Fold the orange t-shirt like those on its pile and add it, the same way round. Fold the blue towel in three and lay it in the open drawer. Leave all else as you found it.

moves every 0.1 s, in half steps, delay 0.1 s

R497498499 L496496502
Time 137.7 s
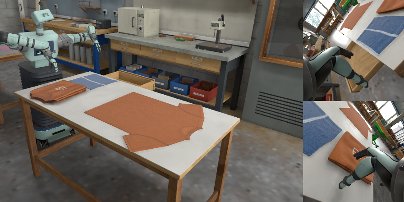C524 R313660763500600500570500429081t513490603i518589604m503590605e231594749 L377642870500600500430500571081t513510603i518411604m503410605e350623956

E490490
E468465
R496496502 L497496499 E442436
E426419
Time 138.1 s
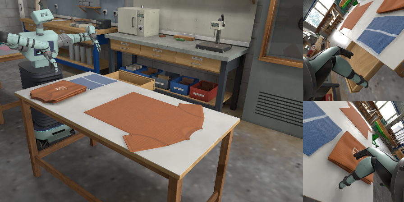C524 R312660763500600500570500429081t513490603i518589604m503590605e231594749 L377642871500600500430500571081t513510603i518411604m503410605e350623956

E430424
E453449
hold
hold
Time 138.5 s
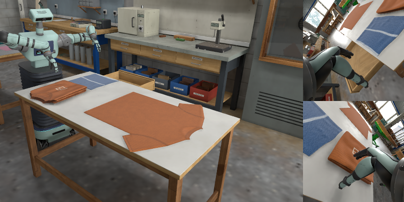C524 R312660763500600500570500429081t513490603i518589604m503590605e230594749 L377641870500600500430500571081t513510603i518411604m503410605e350623956

hold
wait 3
E501500
E517500
E545500
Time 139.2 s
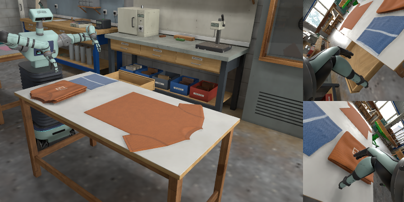C524 R312660763500600500570500429081t513490603i518589604m503590605e230594749 L377641870500600500430500571081t513510603i518411604m503410605e350623956

E579500
E609500
E629500
E634500
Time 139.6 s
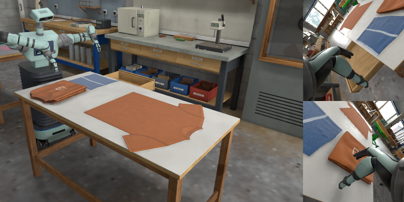C524 R312660763500600500570500429081t513490603i518589604m503590605e230594749 L377641870500600500430500571081t513510603i518411604m503410605e350623956

E624500
E600500
E565500
hold
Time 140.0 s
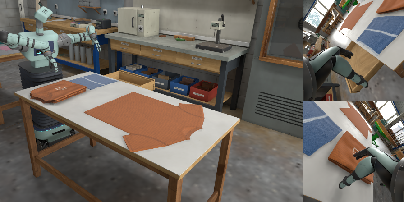C524 R312660763500600500570500429081t513490603i518589604m503590605e230594749 L377641870500600500430500571081t513510603i518411604m503410605e350623956

hold
hold
hold
hold
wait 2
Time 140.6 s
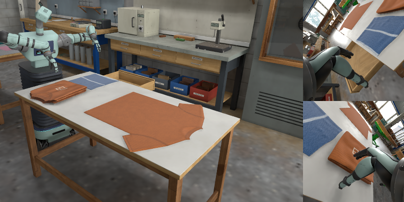C524 R312660763500600500570500429081t513490603i518589604m503590605e230594749 L377641870500600500430500571081t513510603i518411604m503410605e350623956

E492500
E473500
E446500
E417500
E390500
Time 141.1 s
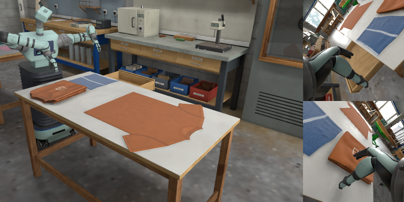C524 R312660763500600500570500429081t513490603i518589604m503590605e230594749 L377641870500600500430500571081t513510603i518411604m503410605e350623956

E367500
E350500
E339500
E335500
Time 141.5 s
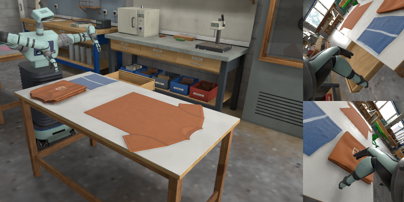C524 R312660763500600500570500429081t513490603i518589604m503590605e230594749 L377641870500600500430500571081t513510603i518411604m503410605e350623956

E338500
E349500
E366500
E389500
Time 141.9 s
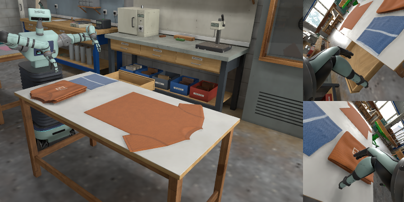C524 R312660763500600500570500429081t513490603i518589604m503590605e230594749 L377641870500600500430500571081t513510603i518411604m503410605e350623956

E417500
E448500
hold
hold
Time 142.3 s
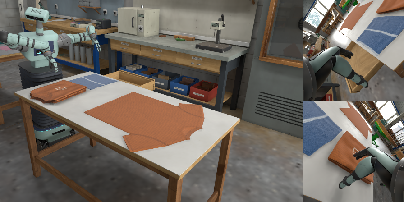C524 R312660763500600500570500429081t513490603i518589604m503590605e230594749 L377641870500600500430500571081t513510603i518411604m503410605e350623956

hold
hold
hold
hold
R477490494
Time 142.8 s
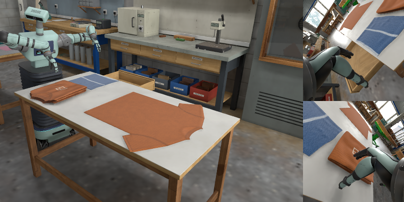C524 R312660763500600500570500429081t513490603i518589604m503590605e230594749 L377641870500600500430500571081t513510603i518411604m503410605e350623956

R457482486
R442474481
R434472480
R428470476
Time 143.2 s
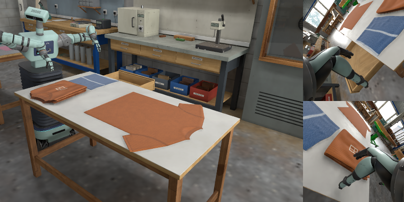C524 R303656759500600500570500429081t513490603i518589604m503590605e221592748 L377641870500600500430500571081t513510603i518411604m503410605e350623956

R423468473
R417464471
R413462471
R411462472
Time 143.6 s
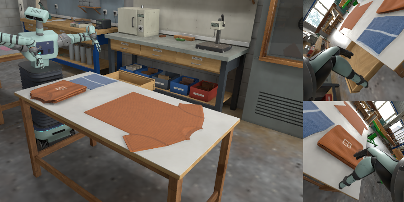C524 R286649753500600500570500429081t513490603i518589604m503590605e201591750 L377641870500600500430500571081t513510603i518411604m503410605e350623956

R411464470
R411468470
R413472469
R417482471
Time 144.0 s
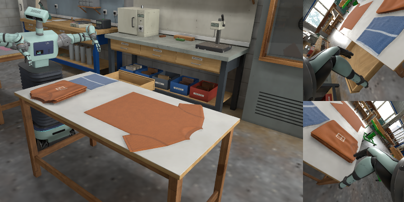C524 R270643747501600500570500429081t513490603i518589604m503590605e178595757 L377641870500600500430500571081t513510603i518411604m503410605e350623956

R419492473
R426498476
R434498480
R442496481e463526533
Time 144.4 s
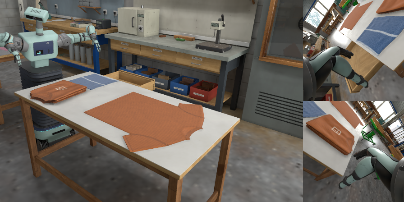C524 R253641740500600500570500429081t513490603i518589604m503590605e162601767 L377641870500600500430500571081t513510603i518411604m503410605e350623956

R452496484
R473498492
R490498499
hold
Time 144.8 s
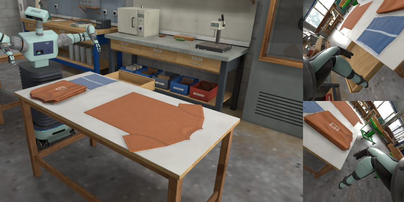C524 R243641736500600500570500429081t513490603i518589604m503590605e155605773 L377641870500600500430500571081t513510603i518411604m503410605e350623956

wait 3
R498496502
R498494502
hold
hold
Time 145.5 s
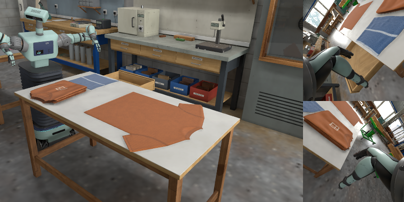C524 R243641736500600500570500429081t513490603i518589604m503590605e155605773 L377641870500600500430500571081t513510603i518411604m503410605e350623956

hold
E509502
E533507
E564515
E591521
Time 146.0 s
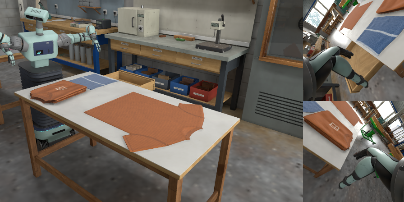C524 R243641736500600500570500429081t513490603i518589604m503590605e155605773 L377641870500600500430500571081t513510603i518411604m503410605e350623956

E601524
E590521
E561514
hold
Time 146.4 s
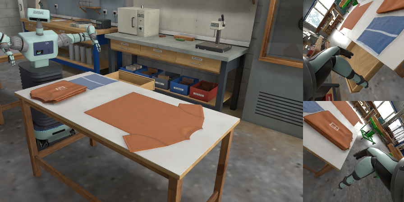C524 R243641736500600500570500429081t513490603i518589604m503590605e155605773 L377641870500600500430500571081t513510603i518411604m503410605e350623956

hold
hold
hold
hold
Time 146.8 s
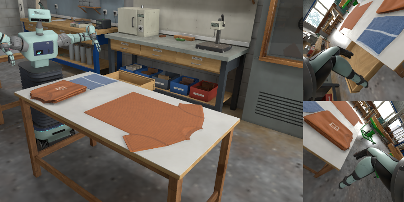C524 R243641736500600500570500429081t513490603i518589604m503590605e155605773 L377641870500600500430500571081t513510603i518411604m503410605e350623956

hold
E501501
E513509
E537525
E560540
E566544
E550534
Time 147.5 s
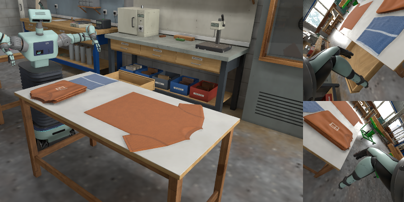C524 R243641736500600500570500429081t513490603i518589604m503590605e155605773 L377641870500600500430500571081t513510603i518411604m503410605e350623956

hold
hold
hold
hold
